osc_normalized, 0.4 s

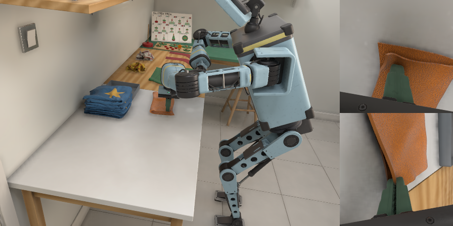R 479 -115 20, 72 9 -69, 69 8 72, 3. L 480 89 20, 0 0 -100, 99 13 0, 0. Base. Camera 334 1334 691, 9 -87 -49, -98 -15 9

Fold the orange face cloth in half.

[0.000, 0.000, 0.000, 0.000, 0.000, 0.000, 1.00, -0.020, 0.048, 0.000, 0.000, 0.000, 0.000, 0.99, 0.000, 0.000, 0.000]
